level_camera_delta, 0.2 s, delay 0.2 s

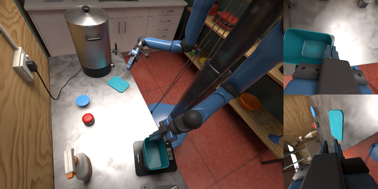R -11 659 710, -40 50 -77, 23 87 44, 22. L 139 639 202, -59 80 -11, -13 4 99, 6. Camera 759, 10 81 58, 99 -13 0

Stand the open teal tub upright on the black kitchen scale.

R500500500 L500507500500500500494
